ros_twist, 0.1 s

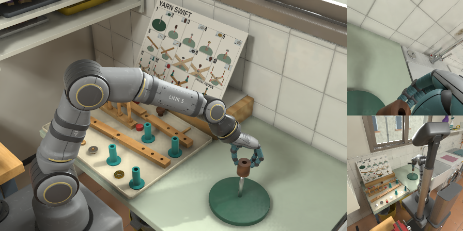R 491 -248 164, 1 1 -100, 69 -73 0, 27, tips 13 18 104, 18 58 105, 3 58 105. Base. Camera -265 -717 991, 57 56 -61, 70 -72 0

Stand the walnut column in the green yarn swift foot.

twist: {linear: {x: 0.003, y: 0.004, z: -0.043}, angular: {x: 0.00, y: 0.00, z: 0.00}}
gripper: {position: 0.012}
thumb: {thumb_x: 0.000, thumb_y: 0.000, thumb_z: 0.000}
index: {index_x: 0.000, index_y: 0.000, index_z: 0.000}
middle: {middle_x: 0.000, middle_y: 0.000, middle_z: 0.000}
cmd_vel: {linear: {x: 0.000, y: 0.000}, angular: {z: 0.00}}
